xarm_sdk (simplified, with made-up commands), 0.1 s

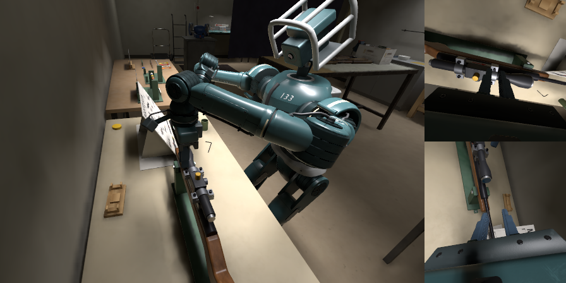R 448 -64 297, 51 51 -69, 81 -2 59, 30. L 522 184 266, 0 0 -100, -1 -100 0, 16. Base. Camera 622 625 629, -31 -77 -55, -94 33 7
right.set_servo_cartesian([447.6, -64.2, 296.9, 139.3, -25.1, 108.7])
right.set_gripper_position(232)
left.set_servo_cartesian([522.5, 183.8, 265.7, -180.0, -0.2, -0.4])
left.set_gripper_position(124)
base.move(0.0, 0.0, 0.0)

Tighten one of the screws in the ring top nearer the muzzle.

right.set_servo_cartesian([447.7, -64.3, 296.8, 139.3, -25.1, 108.7])
left.set_servo_cartesian([522.5, 183.8, 259.7, -180.0, -0.2, -0.4])
left.set_gripper_position(101)
base.move(0.0, 0.1, 0.0)
